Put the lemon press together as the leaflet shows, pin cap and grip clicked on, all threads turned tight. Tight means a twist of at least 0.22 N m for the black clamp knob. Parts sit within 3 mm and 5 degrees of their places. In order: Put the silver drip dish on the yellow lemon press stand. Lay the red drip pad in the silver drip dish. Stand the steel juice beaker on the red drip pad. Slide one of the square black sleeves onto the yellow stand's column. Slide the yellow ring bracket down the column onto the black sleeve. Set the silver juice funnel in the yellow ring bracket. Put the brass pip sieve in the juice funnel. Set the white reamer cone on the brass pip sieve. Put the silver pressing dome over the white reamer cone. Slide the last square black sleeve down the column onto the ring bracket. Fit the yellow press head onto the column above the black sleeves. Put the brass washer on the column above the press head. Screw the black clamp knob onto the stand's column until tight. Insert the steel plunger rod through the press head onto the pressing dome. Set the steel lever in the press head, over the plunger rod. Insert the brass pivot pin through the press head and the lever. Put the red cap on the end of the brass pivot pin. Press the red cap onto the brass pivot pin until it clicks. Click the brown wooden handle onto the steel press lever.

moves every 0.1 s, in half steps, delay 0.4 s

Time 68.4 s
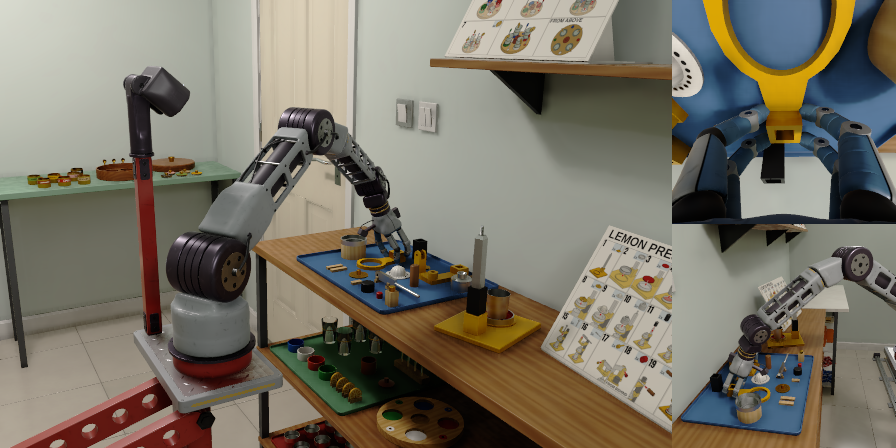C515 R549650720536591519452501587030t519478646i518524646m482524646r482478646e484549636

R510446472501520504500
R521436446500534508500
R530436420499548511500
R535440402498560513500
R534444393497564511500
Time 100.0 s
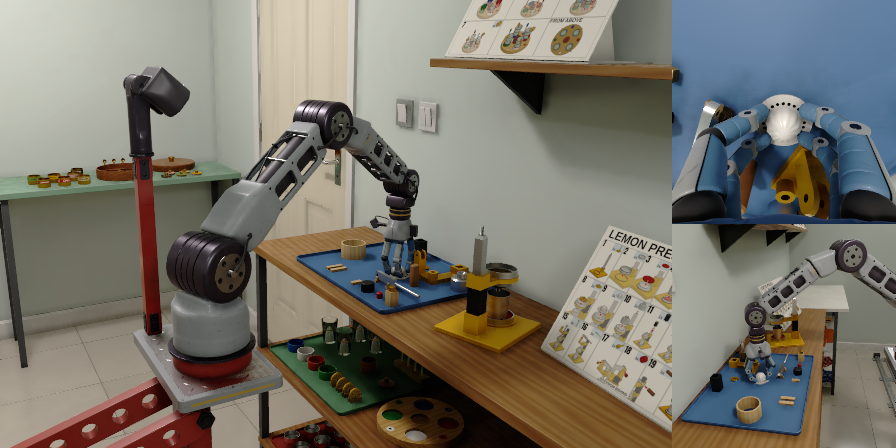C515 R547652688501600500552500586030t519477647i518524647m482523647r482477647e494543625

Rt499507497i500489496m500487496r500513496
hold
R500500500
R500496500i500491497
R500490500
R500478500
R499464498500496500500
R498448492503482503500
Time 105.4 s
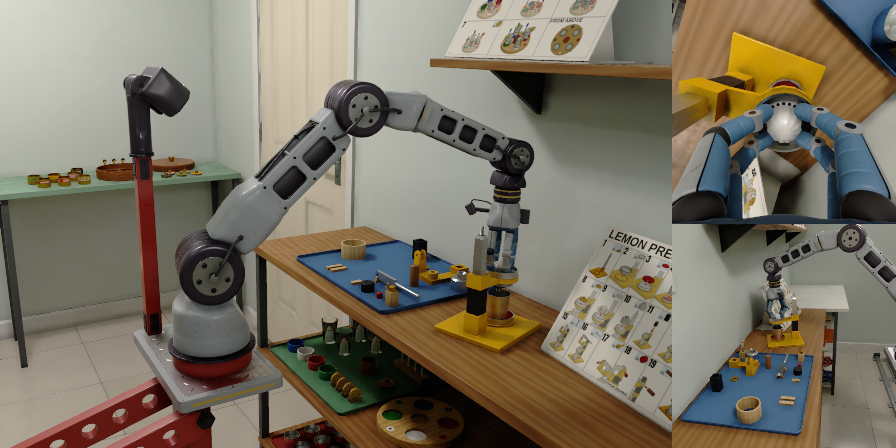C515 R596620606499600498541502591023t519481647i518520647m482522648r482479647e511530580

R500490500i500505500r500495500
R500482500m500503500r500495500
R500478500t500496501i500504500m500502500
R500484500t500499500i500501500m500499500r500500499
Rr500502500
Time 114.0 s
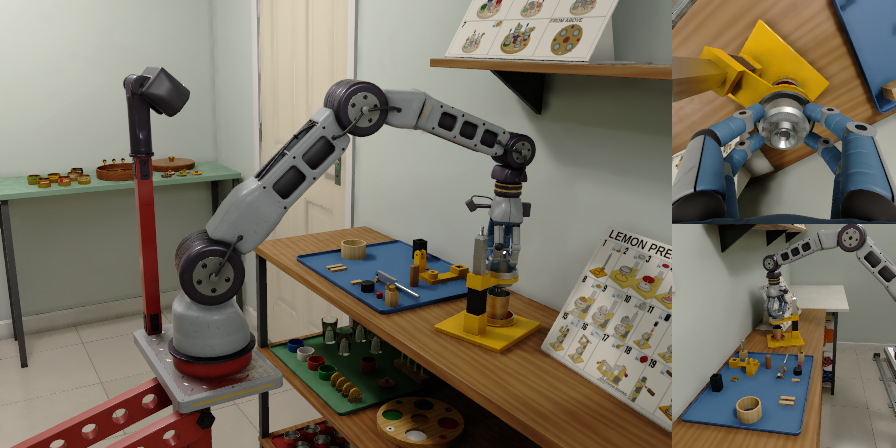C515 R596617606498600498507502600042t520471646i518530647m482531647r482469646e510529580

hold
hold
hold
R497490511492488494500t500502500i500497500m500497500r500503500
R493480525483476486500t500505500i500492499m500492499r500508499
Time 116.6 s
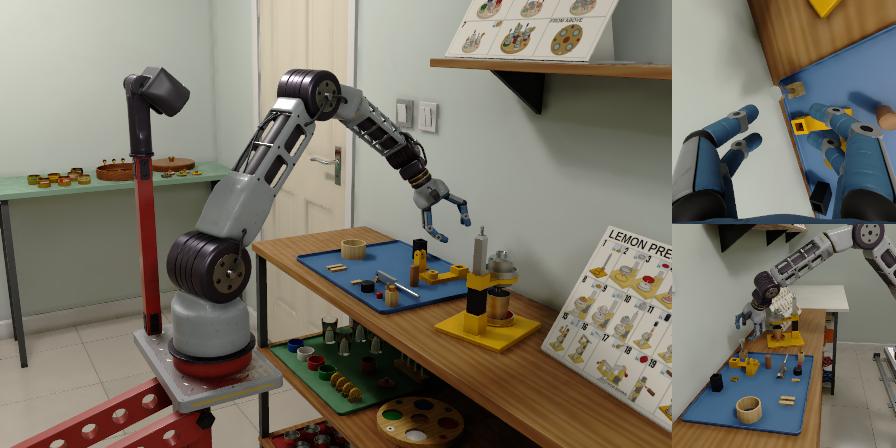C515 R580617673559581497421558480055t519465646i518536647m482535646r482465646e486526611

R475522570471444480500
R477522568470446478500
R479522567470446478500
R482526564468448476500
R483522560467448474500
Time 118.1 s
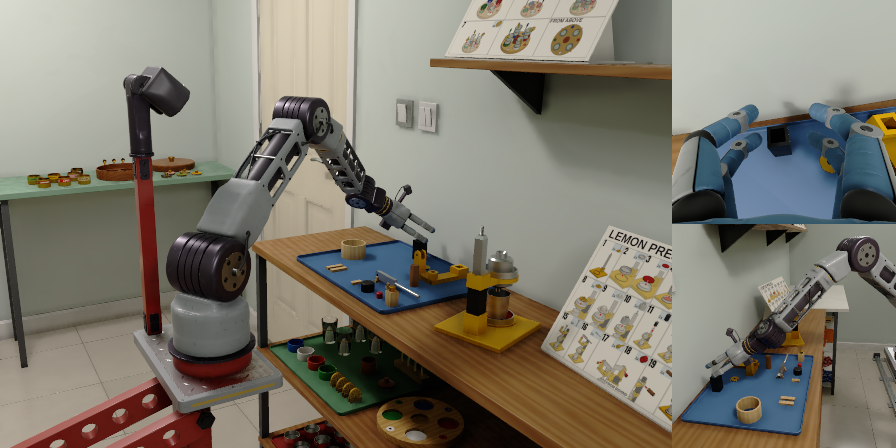C515 R566633722574555539542507410055t519465646i518536647m482535646r482465646e481542632

hold
R500512500t500503500i500496500m500497500r500503500
R500534500t500504500i500495500m500495500r500505500
R499552498t500505500i500495500
R499556498t500504500i500495500m500495500r500505500
R499544498t500504500i500495500m500495500r500505500
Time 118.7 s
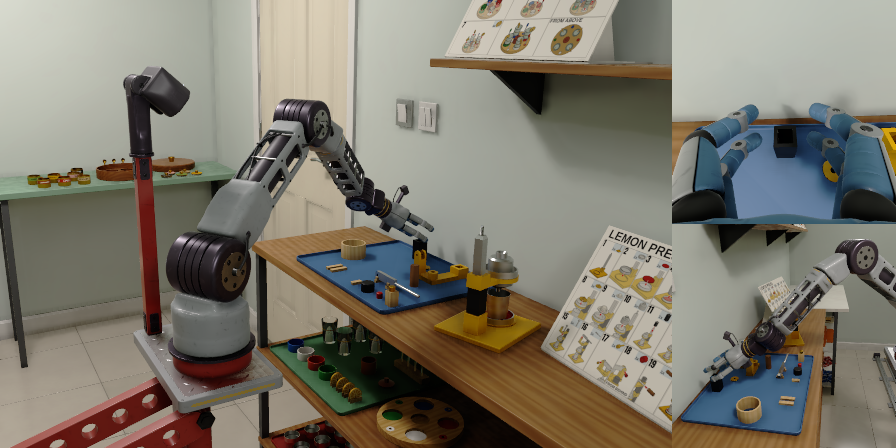C515 R565634725574554541549500413055t519465646i518536647m482535646r482465646e482543633

R500534500t500504500i500495500m500495500r500505500
R500516500499502498500t500504500i500495500m500495500r500505500
Rt500504500i500495500m500495500r500505500
R498500501500500500500t500504500i500495500m500495500r500505500
R500500500t500504500i500495500m500495500r500505500
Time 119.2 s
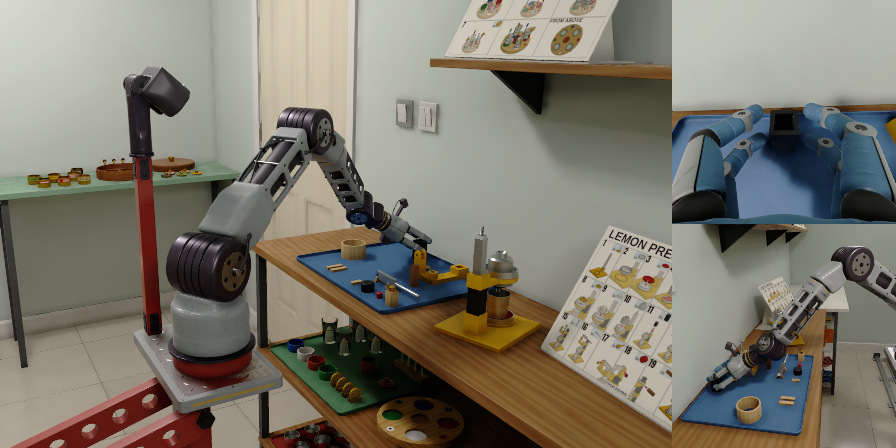C515 R565645724574554541549500413042t519471646i518529647m482529646r482471646e483549636

Rt500504500i500495500m500495500r500501500
Rt500502500i500496499m500496499r500504499
Rt500508498i500487496m500488496r500513496
Rt500514495i500479492m500480492r500522492
Rt500516494i500477490m500477491r500524490
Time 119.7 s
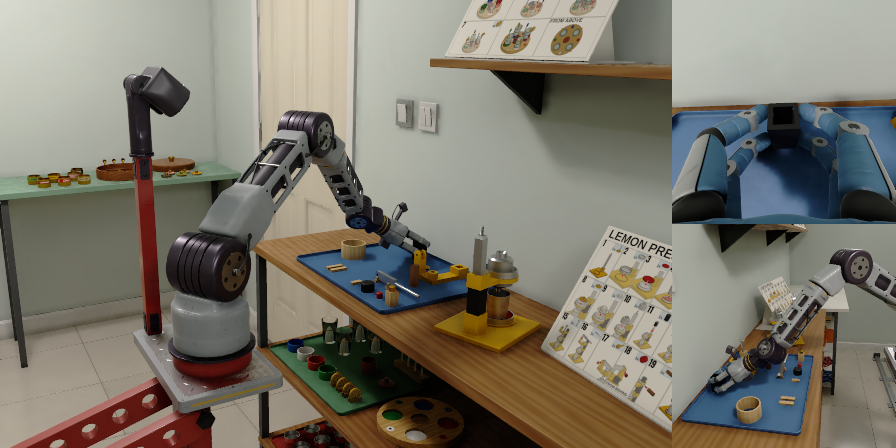C515 R565647724574554541548500412029t519477646i518522647m482523647r482478647e484550637

Rm500478491
R500496500
R500488500
R500476500
R501466496
R502452480500506500500
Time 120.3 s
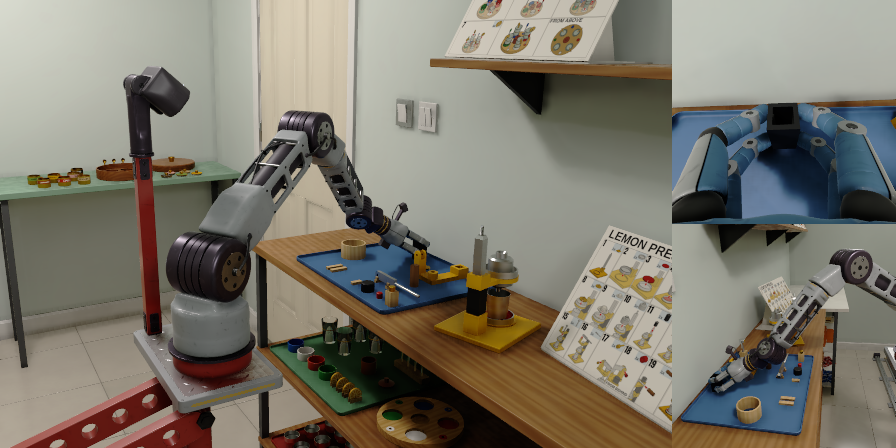C515 R565647725574554541548500412025t519479646i518520646m482520646r482479646e484551637

R507440456500512500500
R511434426500522500500
R516434401500528500500
R516438387498532499500
R518442380496532499500
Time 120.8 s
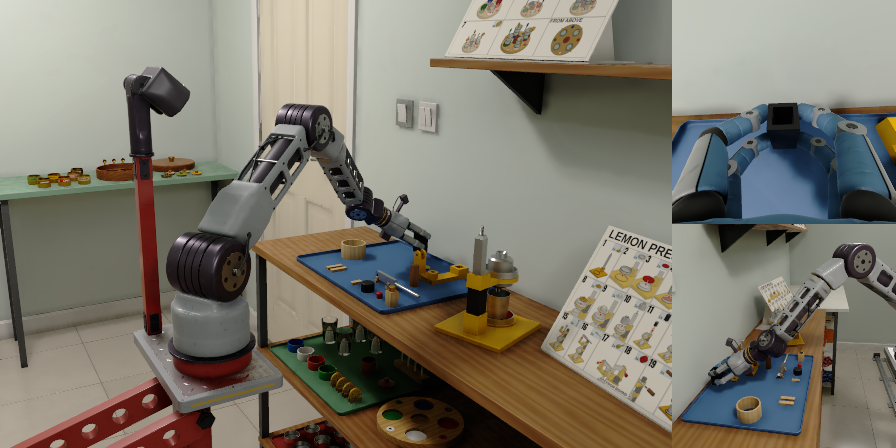C515 R566639722575553539546500411025t519479646i518520646m482520646r482479646e483546635

R518444380496534499500
R519444377498534501500
R517446378498534499500
R517444378496534499500
R516446380496534499500
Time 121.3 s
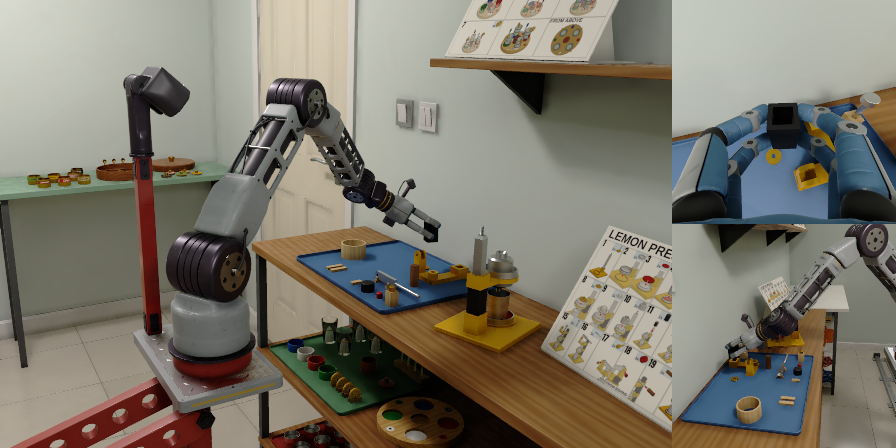C515 R569623696582553520524499403025t519479646i518520646m482520646r482479646e479531623

R517444378496534499500
R515446378497534497500
R515444378497534497500
R513444377497536497500
R513444379495536497500
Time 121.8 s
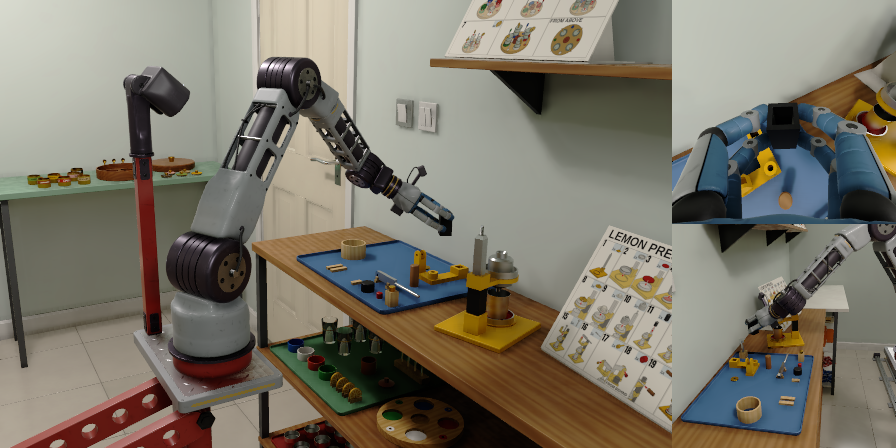C515 R573609665585553495496497400025t519479646i518520646m482520646r482479646e476520609

R513444379495534497500
R515444378497534497500
R513444377497534497500
R511448379497534497500
R509452380499536498500
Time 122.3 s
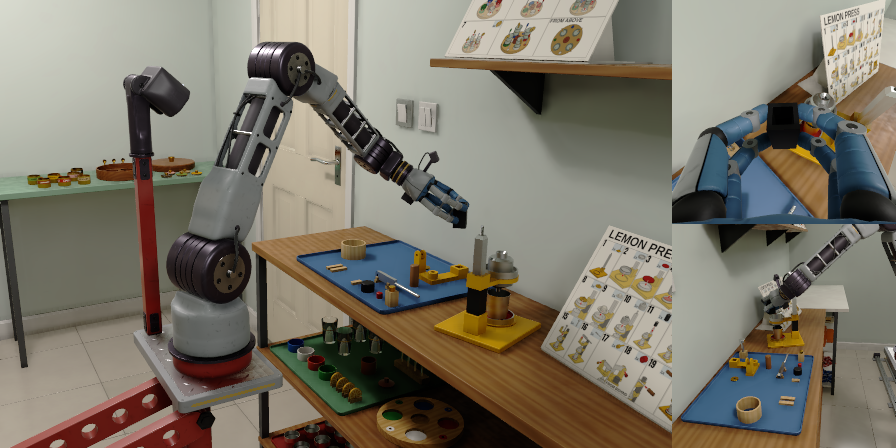C515 R577595634581550470468495405025t519479646i518520646m482520646r482479646e473512596

R509462384504536499500
R504480405511532501500
R502494430513526500500
R500500465511516501500
R500502487
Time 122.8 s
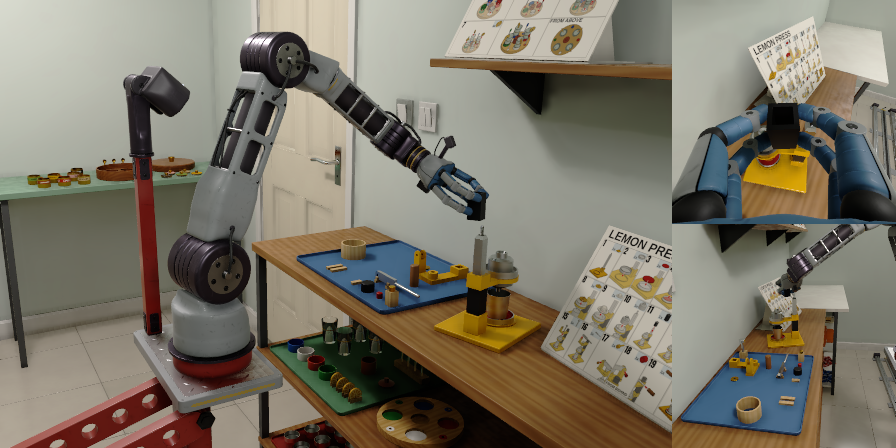C515 R579582603570548447442495419025t519479646i518520646m482520646r482479646e470507584

hold
R500502500
hold
R500512500
R502532499
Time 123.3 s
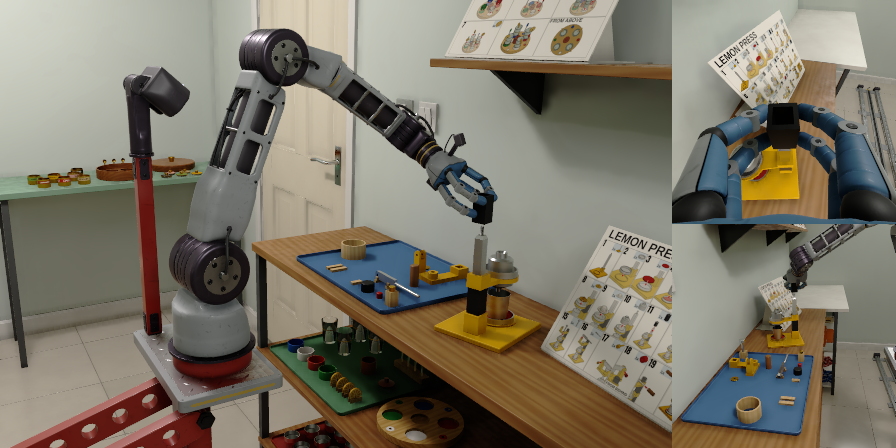C515 R579581591561553441430501428025t519479646i518520646m482520646r482479646e470506579

R502546499
R500542500
R500542500
R500548500
R500560500
R500568500
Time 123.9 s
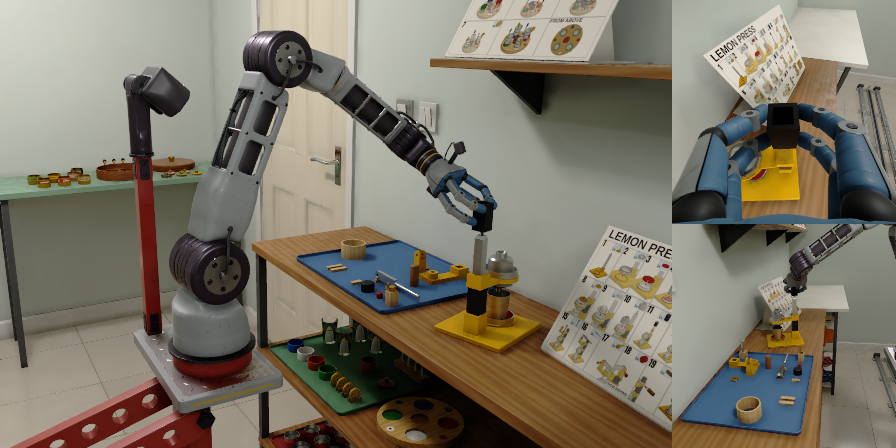C515 R579586590561553441430501428025t519479646i518520646m482520646r482479646e472507581

R500570500
R500558500
R498544501
R500530500
R500516500
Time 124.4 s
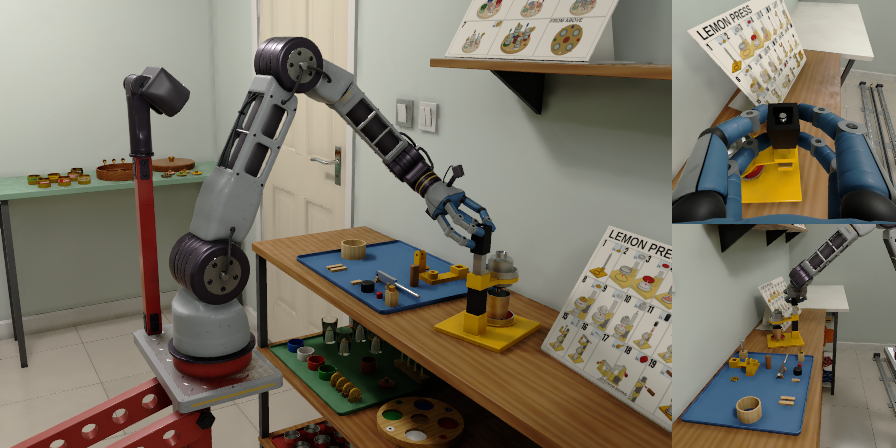C515 R579600590561553441430501428025t519479646i518520646m482520646r482479646e478510584

hold
hold
hold
Rt500508497i500489496m500489496r500512496
Rt500501500i500499500m500499500r500501500
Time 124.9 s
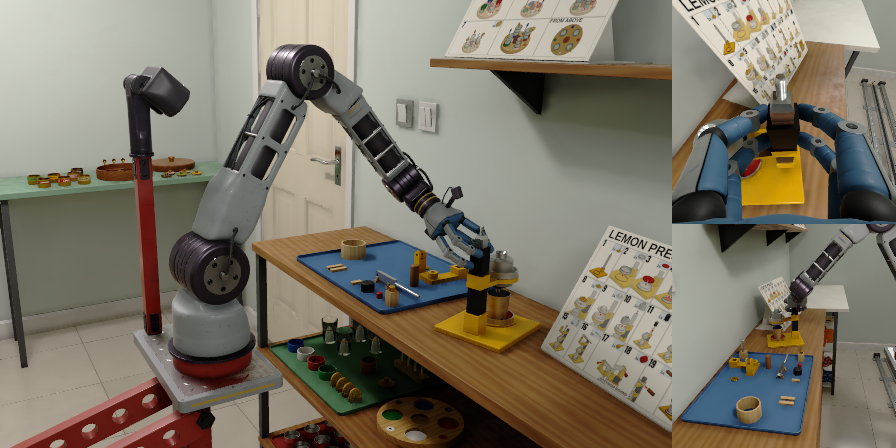C515 R579610590561553441430501428025t519479646i518520646m482520646r482479646e483513588

Rt500499500i500501500m500501500r500499500
hold
Rt500499500r500499500
R500500500499500498500i500501500m500501500
R497498503t500495500i500505500m500505500r500496500
R492494507500500500500t500494500i500506500m500506500r500495500
R481484518t500496500m500504500r500496500
R471476528t500499500i500502500
R477480522t500501500
R490490509
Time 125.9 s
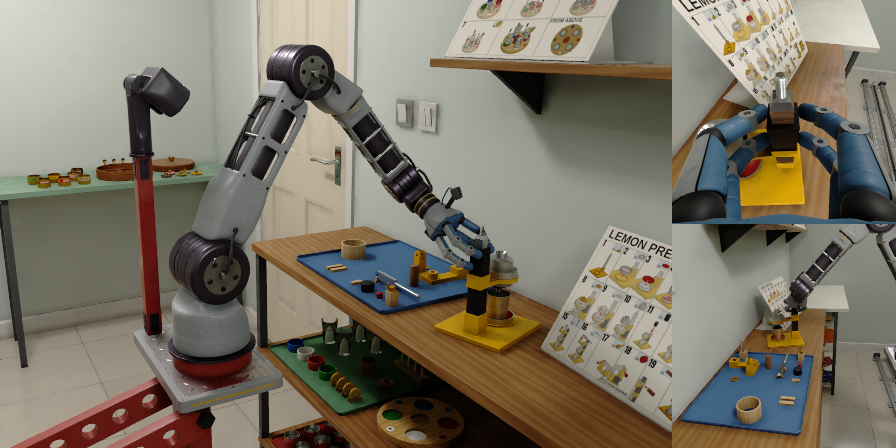C515 R579610591561553441430501428032t519475647i518524647m482524646r482476647e483513588

hold
hold
R498508520512508498500t500497500i500503500m500504500r500497500
R494516544525516494500t500493500i500507500m500507500r500493500
R496524570539522490500t500490500i500510500m500510500r500490500
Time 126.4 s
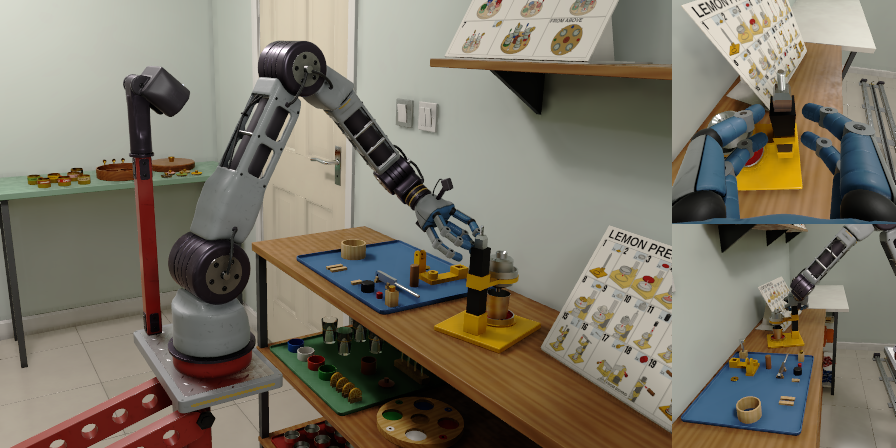C515 R575606595561553441431501428040t519472647i518528647m482528646r482472647e479511588

R499528586548526487500
R503530597555530488500
R506532601555532488500
R509532600555532489500
R511532599555534489500
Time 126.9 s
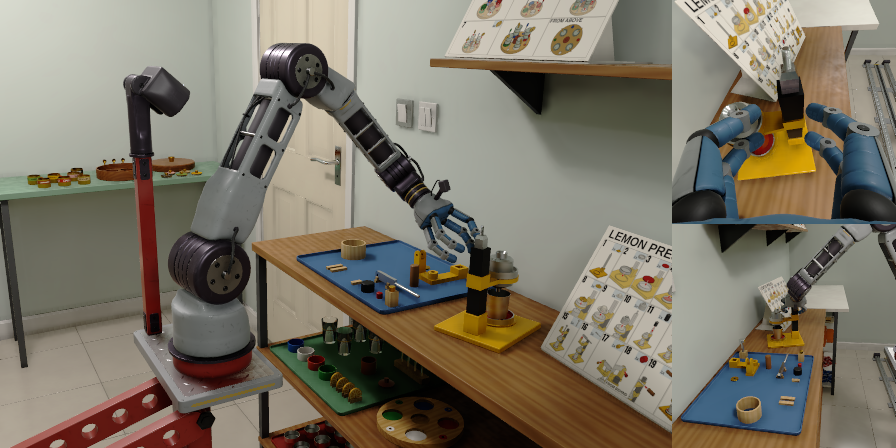C515 R574608600559558443426510434049t519467647i518532647m482532646r482468647e480513591

R513530598554534492500
R511530599553536494500
R513528596553536496500
R512528595554538498500
R514528594552538501500
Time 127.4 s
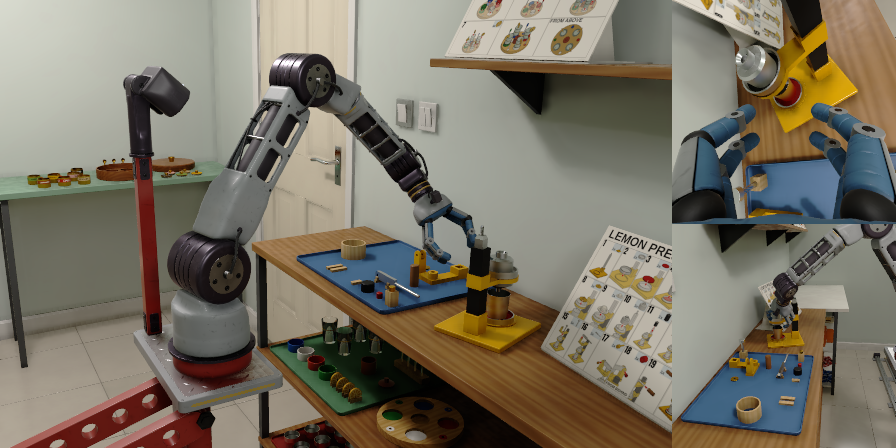C515 R575617627552576461415545473060t519462647i518538647m482538646r482462647e484518599

R514528594551538503500
R513528592551540503500
R513528590550540506500
R516530587550540508500
R519530582549540510500
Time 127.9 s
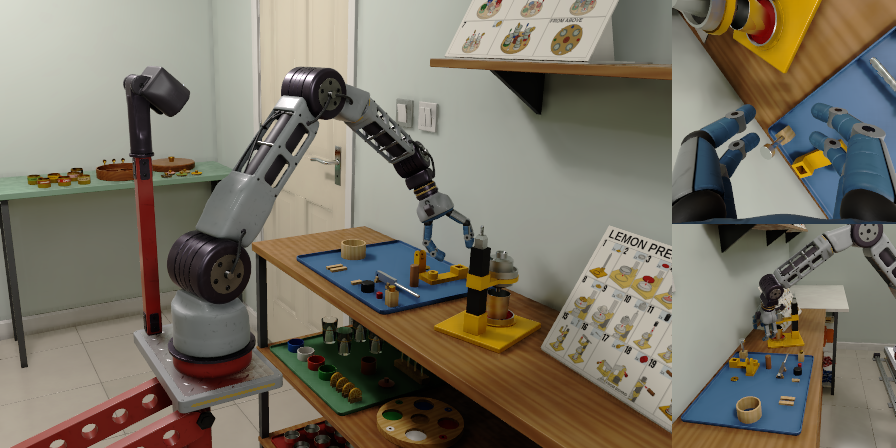C515 R578625653545587482416548524060t519462647i518538647m482538646r482462647e490525606

R526532572547542511500
R529530562543540510500
R532528543534534508500
R528520523525528505500
R519512509513516502500
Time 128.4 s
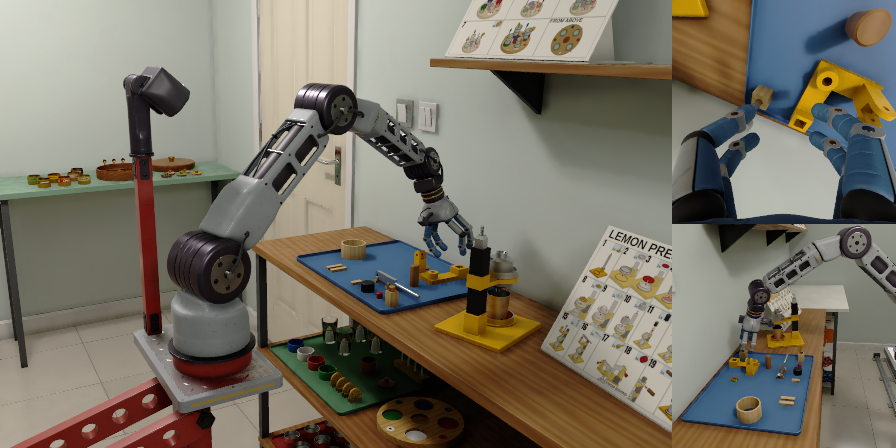C515 R582631674539592504429528564061t519462647i518538647m482538646r482462647e496534613

R507504502504506501500
R500502500
hold
hold
R500522500t500504500i500496500m500497500r500504500
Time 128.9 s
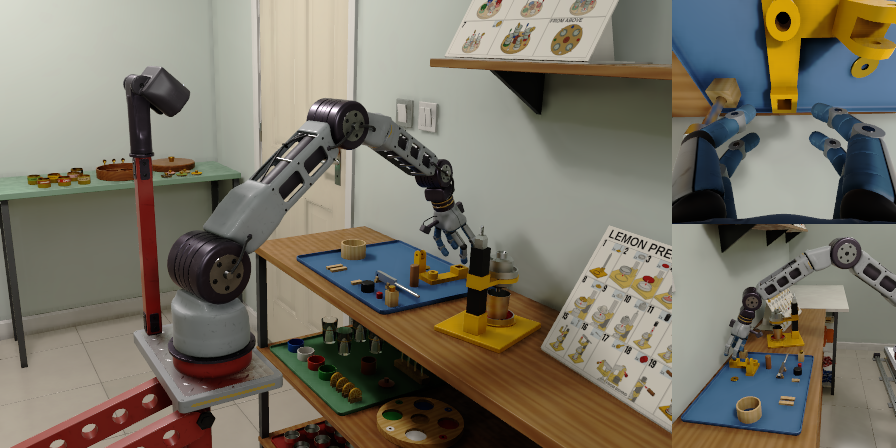C515 R589638686536591520452501587061t519462647i518538647m482538646r482462647e502542615

R498544501t500505500i500495500m500495500r500505500
R498558501t500505500i500495500r500505500
R498548501t500505500i500495500m500495500r500505500
R500538500t500505500i500495500m500495500r500505500
R500524500t500505500i500495500m500495500r500505500
Rt500505500i500495500m500495500r500505500
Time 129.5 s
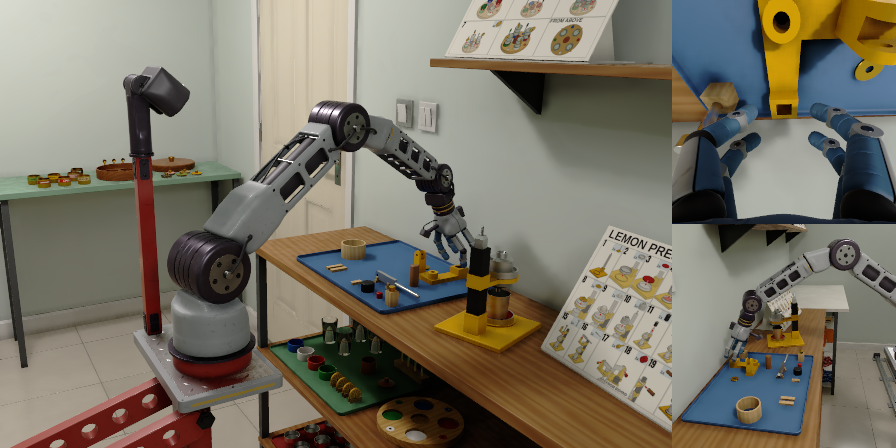C515 R589642686536591520452500588055t519465647i518536647m482536646r482464647e503544616

Rt500505500i500494500m500495500r500505500
Rt500505500i500495500m500495500r500505500
Rt500506500i500494500m500495500r500505500
Rt500500499i500498500m500495500r500506500
Rt500506498i500492498m500493498r500507498
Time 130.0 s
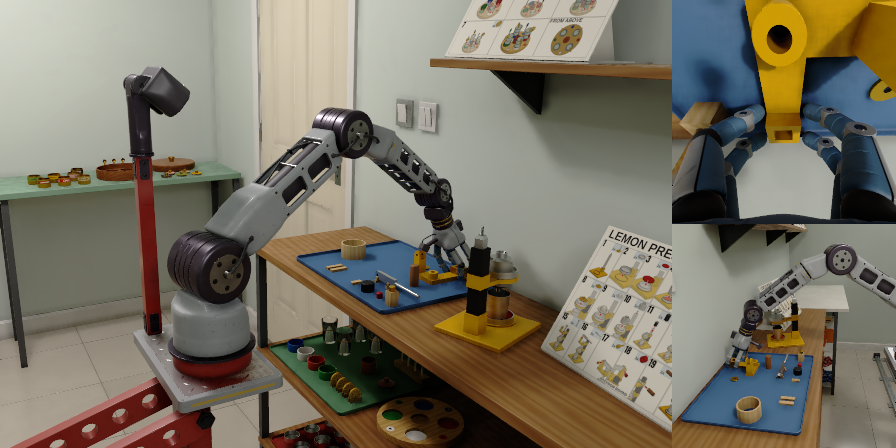C515 R589650686536591520452500588040t519472647i518529647m482529647r482471647e505547618

R500502500t500517494i500477491m500478492r500522492
Rt500527489i500464483m500465484r500536483
Rt500529487i500460479m500461480r500539479
R500498500
R500492500r500538480
R500482500
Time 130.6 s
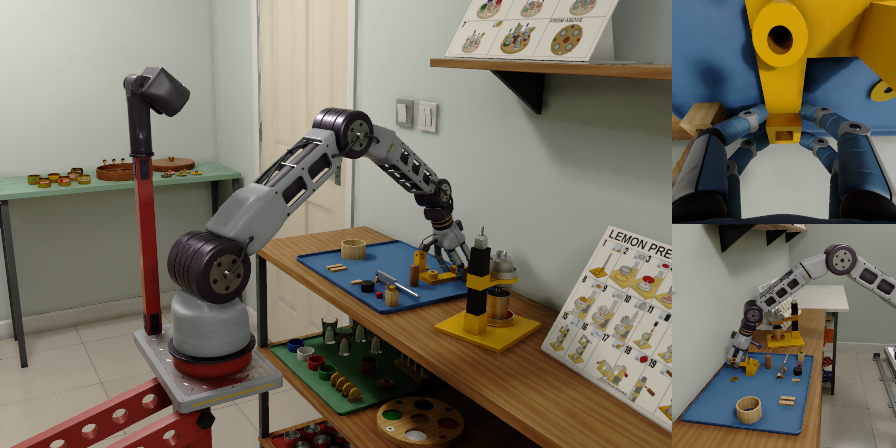C515 R589650686536591520452500588031t519477646i518524647m482524646r482476647e505547618

R500470500
R498450494499502498500
R498424486495506497500
R496406468493518498500
R501404448494536502500
R505412427495552506500
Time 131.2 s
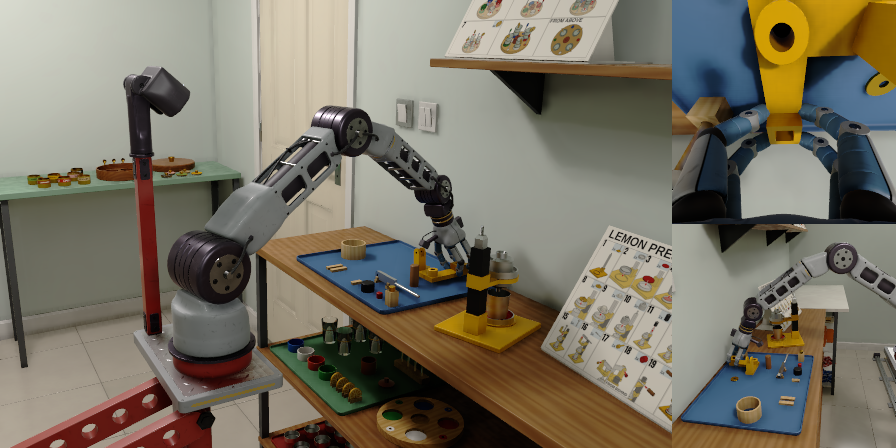C515 R589647686537591520452501588029t519478646i518523646m482523646r482478646e504546617

R508426416498560507500
R507440414499564509500
R507450412499568511500
R505456415499568511500
R503456415499568509500
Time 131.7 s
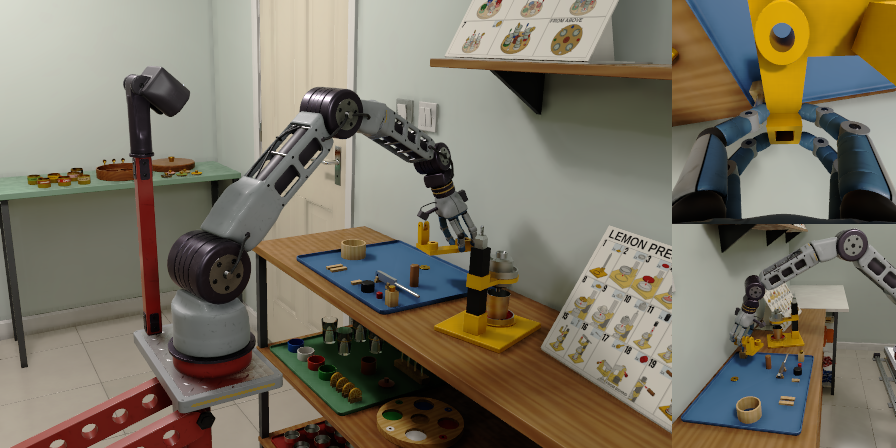C515 R589626673540592506477504597029t519478646i518523646m482523646r482478646e498535612

R500458416498568507500
R500460416497568505500
R497458415495566504500
R496458418495566504500
R493456421494566502500
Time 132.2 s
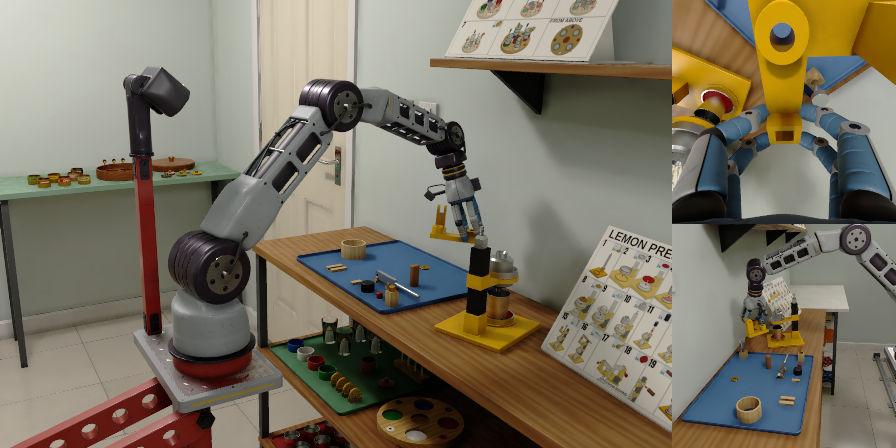C515 R590614651531594485533504594029t519478646i518523646m482523646r482478646e498531605

R493458423492566502500
R492458425492566500500
R492458425489566499500
R490454426489566497500
R491456430488566495500
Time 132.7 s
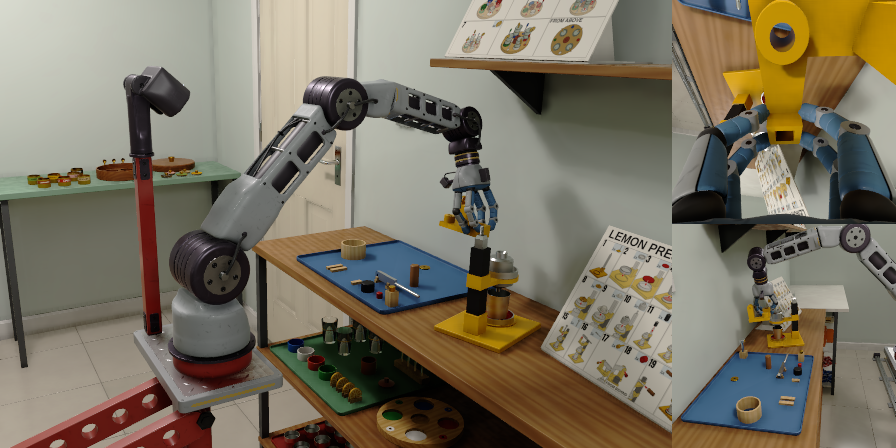C515 R588604630515593468579508561029t519478646i518523646m482523646r482478646e500529599

R490456432488566493500
R488458435486564494500
R489460436488564493500
R490464438489564491500
R490472440495564491500
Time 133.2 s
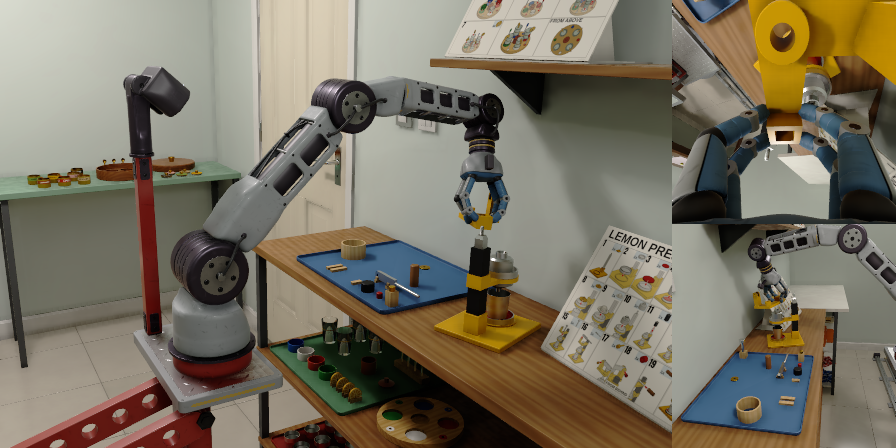C515 R585593611495590456599509507029t519478646i518523646m482523646r482478646e505530594

R493484444501562489500
R496494453509554489500
R496498466514544490500
R498500480512528492500
hold
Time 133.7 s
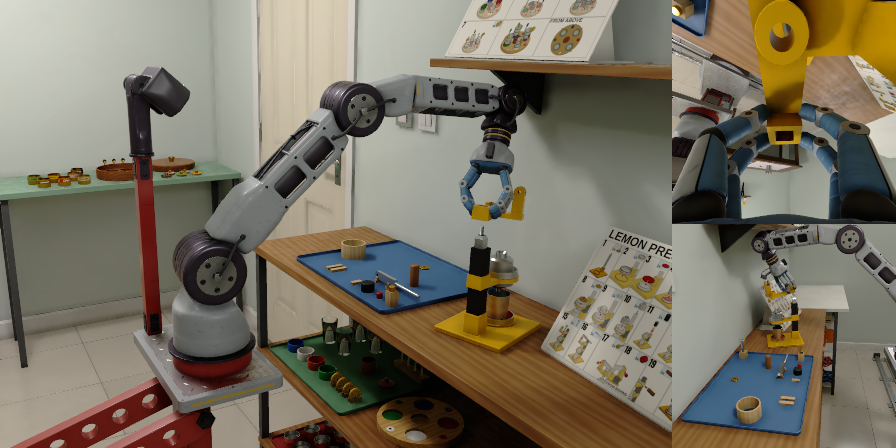C515 R582585596476587457588501453029t519478646i518523646m482523646r482478646e509531588

R502500499503502497500
R500498500
hold
R500502500
R500520500503500495500
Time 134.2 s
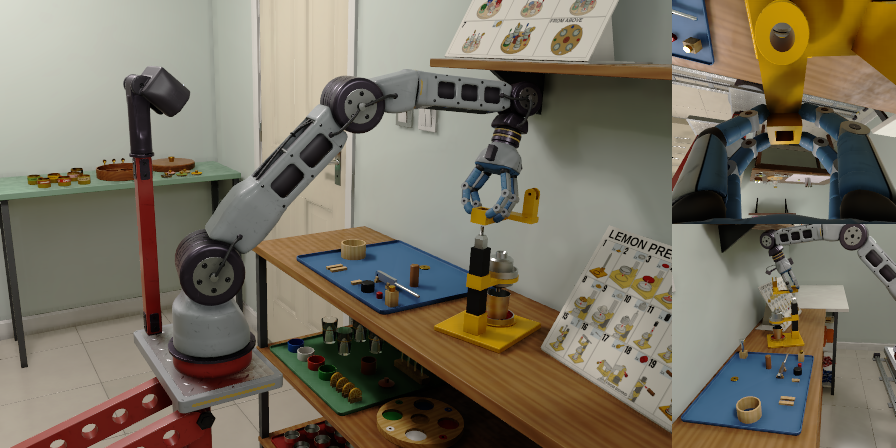C515 R581585590471591470572500431029t519478646i518523646m482523646r482478646e509528580

R500540500504500493500
R498544501
R501538502
R501532502
R500530500
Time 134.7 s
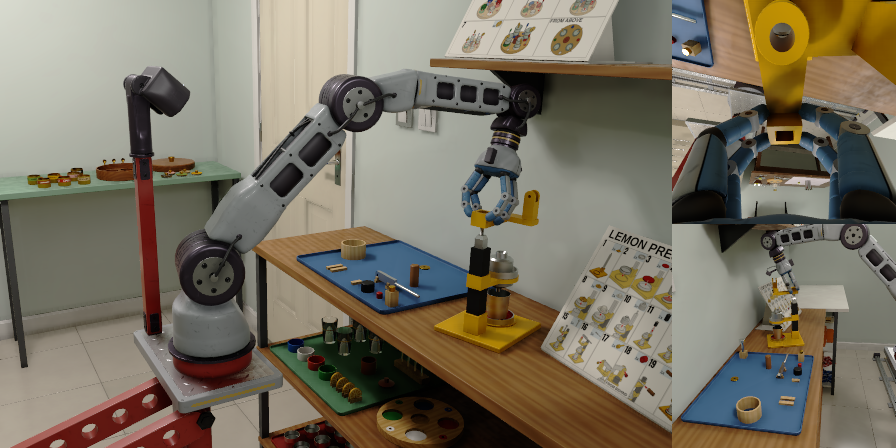C515 R581588590473592472572500431029t519478646i518523646m482523646r482478646e508527580

R500524500
R500516500
R500508500
hold
hold
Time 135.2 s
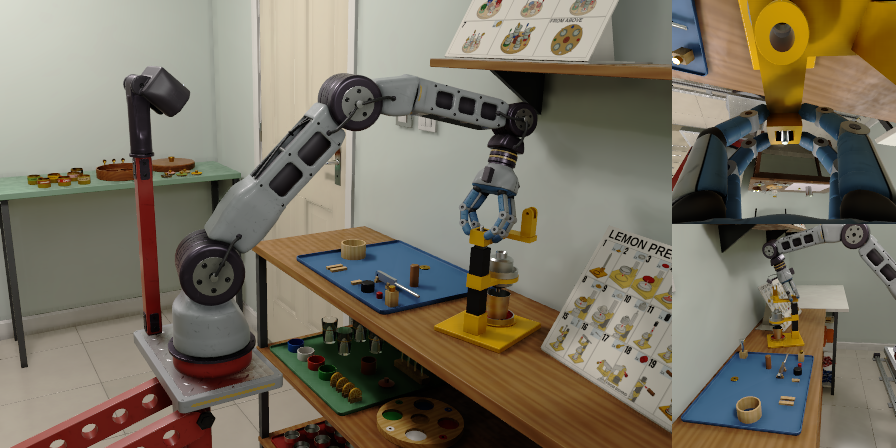C515 R581597590474593472572499431029t519478646i518523646m482523646r482478646e507527579

R500500500500500500500t500521492i500468486m500470487r500529488
Rt500507498i500488497m500489497r500511497
Rt500499500i500500501m500500501r500500501
Ri500501500m500501500r500499500
hold
Rt500500499i500500499m500500499r500500499
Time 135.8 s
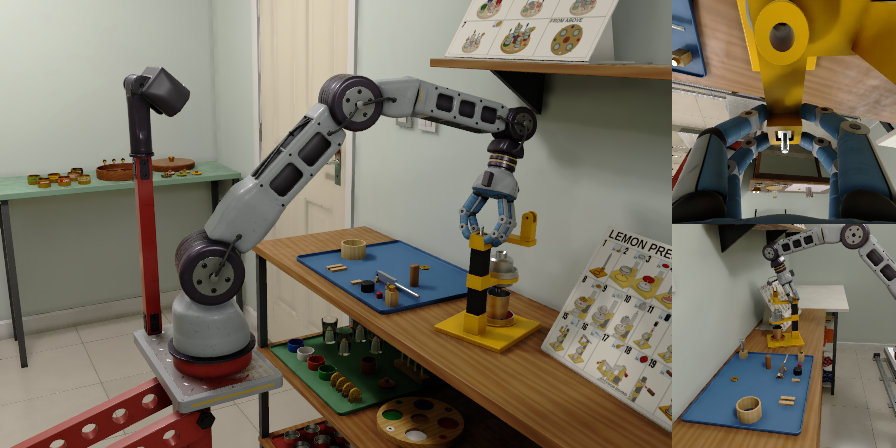C515 R581599590474592472572499431030t519478646i518523646m482523646r482478646e508527580

R500496500t500498499i500502499m500502499r500498499
R503492503t500493500i500506499m500506500r500493500
R506486506m500506500
R507484508i500503500m500503500
R506486505m500501500
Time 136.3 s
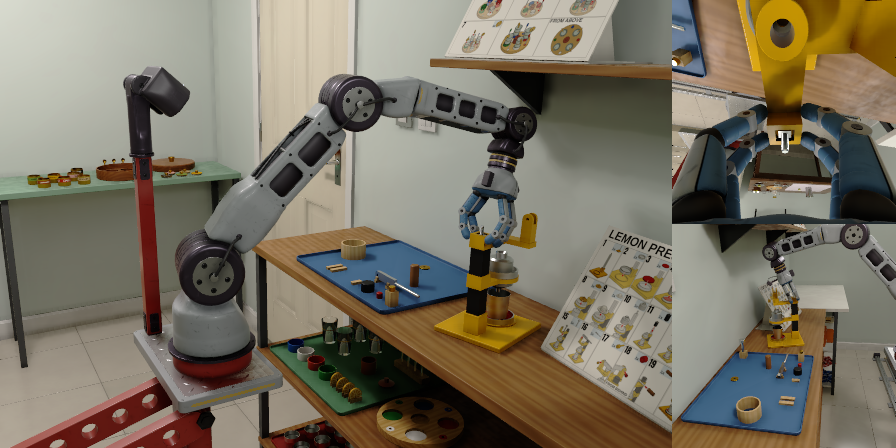C515 R581599590474593472572499431034t519476646i518526647m482526646r482475646e508527580

hold
hold
hold
hold
Rt500494502i500506502m500506502r500494502
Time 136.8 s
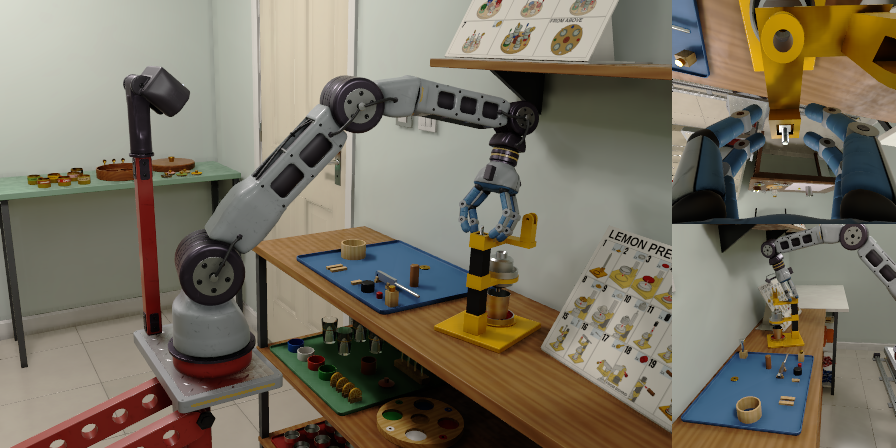C515 R582596591474593472572499431046t519469646i518531646m482531646r482469646e508528580

Rt500480504i500520504m500520504r500480504
Rt500468502i500534502m500533502r500467502
Rt500465498i500535498m500535498r500465498
Rt500478496
Rt500489497i500511497
Rm500504499
Rt500499500
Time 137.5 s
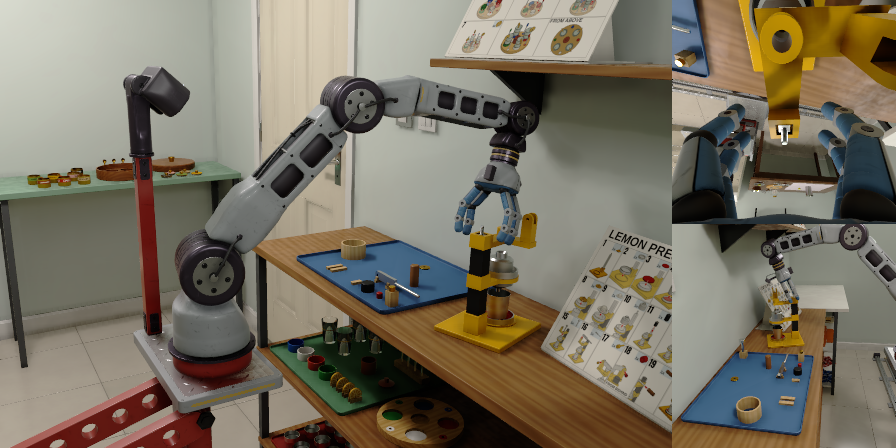C515 R582596591474593472572499431099t519442650i518557650m482557650r482443650e509528580

hold
R497498505499498498500t500505500i500499500m500498500r500501500
R492490528491490492500t500509500i500495500m500495500r500505500
R484482551486480488500t500511500i500492500m500492500r500508500
R483484568485470486500t500510500i500490500m500490500r500509500
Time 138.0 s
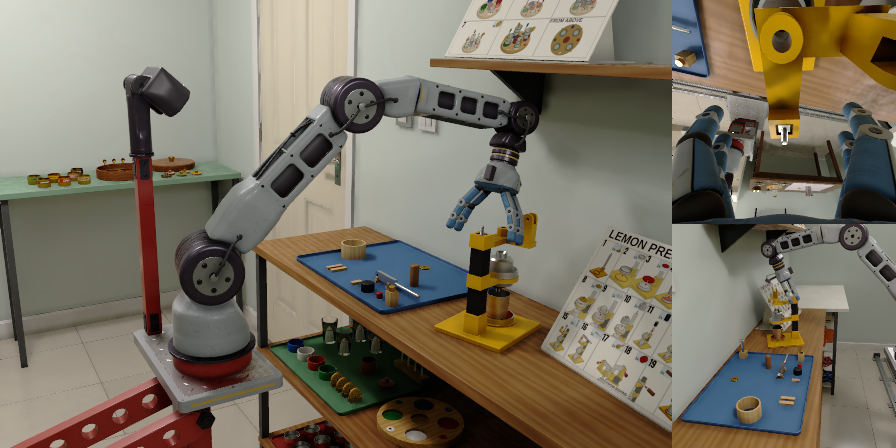C515 R582596591474593472572499431126t519425647i518573647m482574647r482427647e509528580

R489490568490460486500t500508500i500490500m500490500r500510500
R497498572493448492500t500506500i500490500m500490500r500510500
R503506572497440497500t500504499i500490499m500490499r500510499
R506520574499436504500t500504500i500490500m500489500r500510500
R504530574503434510500t500506500i500489500m500489500r500510500
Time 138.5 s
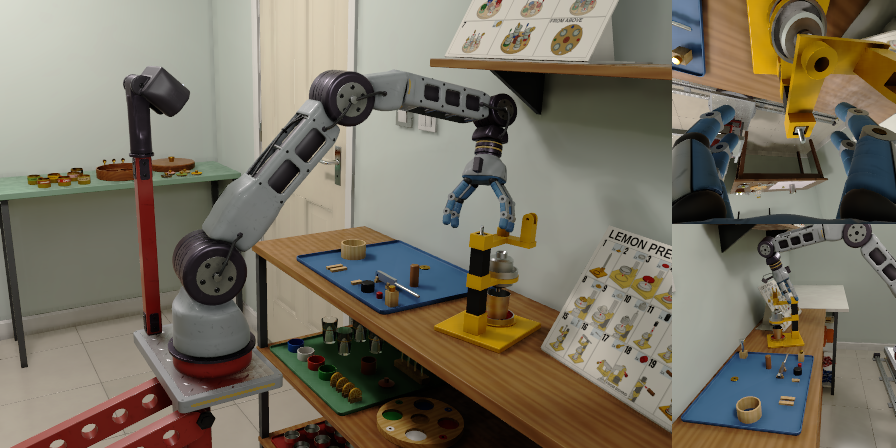C515 R580593601487591462581488443108t519440647i518563647m482563647r482437647e503525586

R501542579505436515500t500507500i500489496m500489496r500511497
R499546580505436517500t500508500i500489491m500489491r500511492
R500552582505436517500t500508498i500489487m500489487r500511488
R498554582505436517500t500508495i500490488m500490488r500510487
R496558583506436519500t500508491i500496493m500496493r500504493
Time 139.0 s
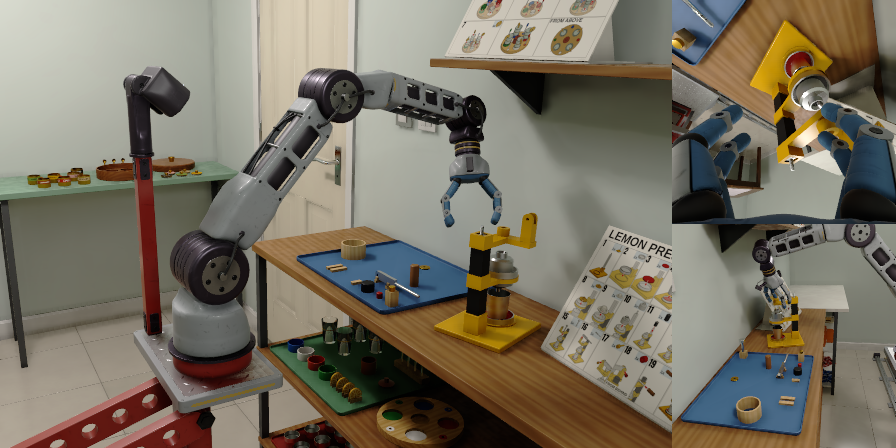C515 R581597619507591459599489493083t519448647i518547647m482547647r482452647e498525594

R497558585505436517500t500508489i500496497m500496497r500504496
R495558587507436515500t500509489r500503498
R495558587507436515500t500508496i500498499m500498499r500502499
R491558588507436515500t500504501i500490496m500490496r500510496
R492558590508436512500t500497501i500499500m500499500r500501500
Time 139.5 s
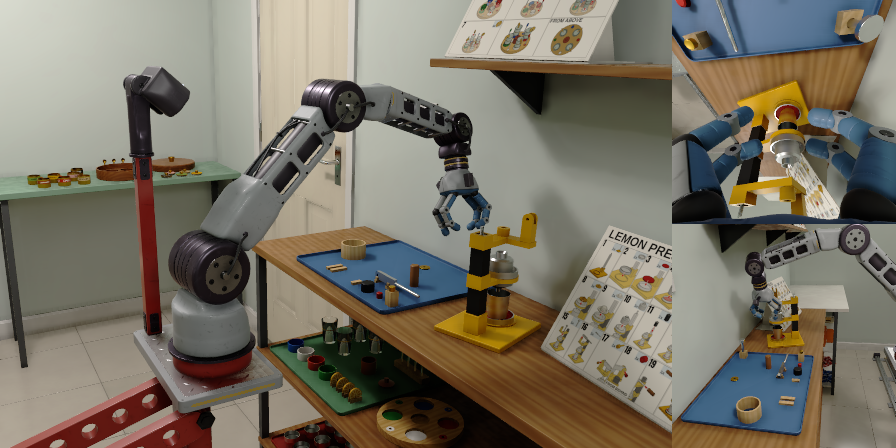C515 R581610640512594468589504546054t519462639i518532631m482532631r482468632e500531603

R489558593507436510500t500499498
R491558593509434508500t500500498i500500501m500500501r500500501
R487558594508434506500t500506498i500492497m500492497r500509497
R487556594508434506500t500501499i500502500m500502500r500499500
R484558597507434504500t500501499i500504501r500496501
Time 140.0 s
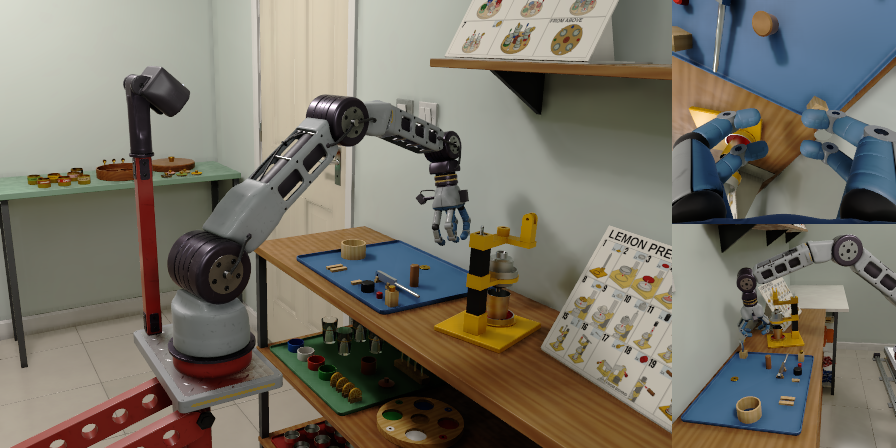C515 R580625663515597481550509586042t519468634i518526630m482526630r482474630e502540613

R483558595507434504500
R480554592509436501500
R481552587509440501500
R482542572508450500500
R487534554506462498500
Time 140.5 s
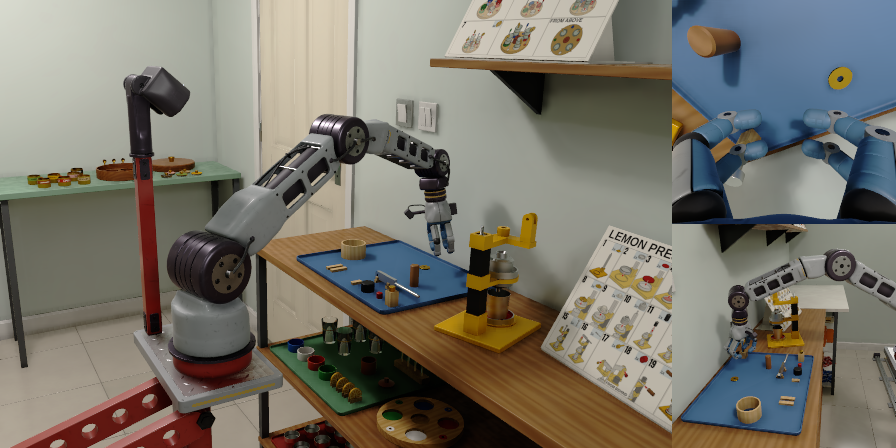C515 R576640687517599495495506600040t519471631i518527630m482528630r482473630e503551624

R492516530504478499500
hold
hold
hold
R502518499
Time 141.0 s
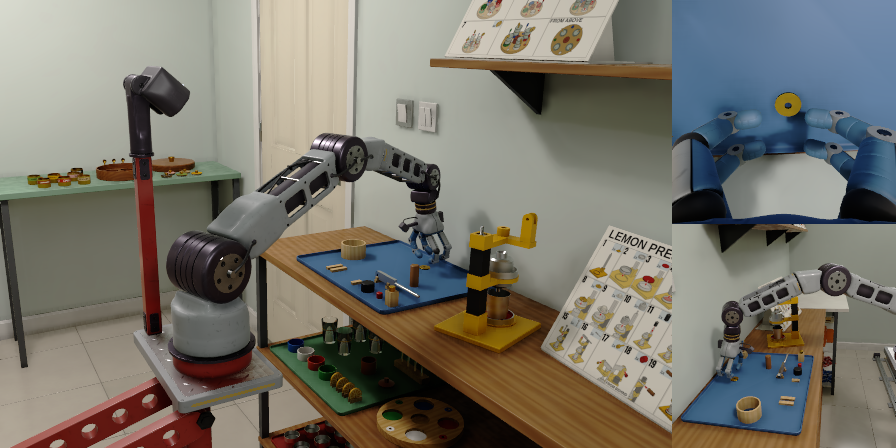C515 R572650706516599507453501588041t519471631i518528631m482529630r482472631e503563632

R502532501
R502536501
R500522500
R500512500
hold
